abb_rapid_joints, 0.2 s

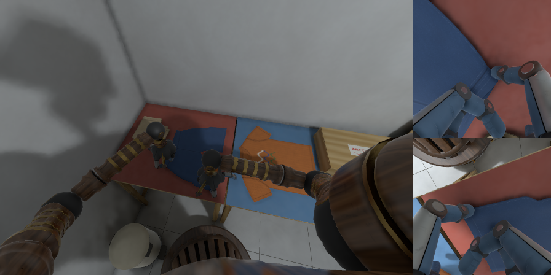R joints 67 41 -121 124 34 -99 67, 408 -114 21, 0 -1 -100, 100 -1 0, 46, tips 0 -33 179, -26 0 113, 0 32 179, -136 0 162. L joints 41 44 -91 96 44 -94 9, 607 94 21, -1 0 -100, -70 71 1, 50, tips 0 35 179, -26 0 113, 0 -35 179, -139 0 161. Torso joints 376. Base. Camera 107 -18 891, 57 -14 -81, -24 -97 0
T_ROB_R: MoveAbsJ [67.5,40.6,-121.1,123.8,34.0,-98.5,66.9], vmax, fine, tool0;
T_ROB_R: g_MoveTo 45.5;
T_ROB_R: Set_thumb [0.0,-32.6,179.0];
T_ROB_R: Set_index [-25.9,0.0,113.2];
T_ROB_R: Set_middle [0.0,32.5,178.7];
T_ROB_R: Set_ring [-136.5,0.0,162.4];
T_ROB_L: MoveAbsJ [41.2,43.8,-91.5,96.3,43.9,-93.7,8.8], vmax, fine, tool0;
T_ROB_L: g_MoveTo 50.4;
T_ROB_L: Set_thumb [0.0,34.9,179.2];
T_ROB_L: Set_index [-25.7,0.0,113.4];
T_ROB_L: Set_middle [0.0,-35.0,179.1];
T_ROB_L: Set_ring [-138.7,0.0,161.4];
Set_torso [375.9];
Set_base [0.0,0.0,0.0];

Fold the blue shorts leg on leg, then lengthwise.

T_ROB_R: MoveAbsJ [67.5,40.6,-121.2,123.6,33.9,-98.3,66.8], vmax, fine, tool0;
T_ROB_R: g_MoveTo 45.2;
T_ROB_R: Set_thumb [0.0,-32.5,179.0];
T_ROB_R: Set_index [-25.3,0.0,113.5];
T_ROB_R: Set_middle [0.0,32.1,178.6];
T_ROB_R: Set_ring [-138.5,0.0,160.7];
T_ROB_L: MoveAbsJ [41.2,43.7,-91.5,96.2,43.8,-93.5,8.7], vmax, fine, tool0;
T_ROB_L: Set_thumb [0.0,35.1,179.3];
T_ROB_L: Set_index [-25.8,0.0,114.3];
T_ROB_L: Set_middle [0.0,-34.8,179.0];
T_ROB_L: Set_ring [-138.9,0.0,160.5];
Set_base [-0.2,0.0,0.0];
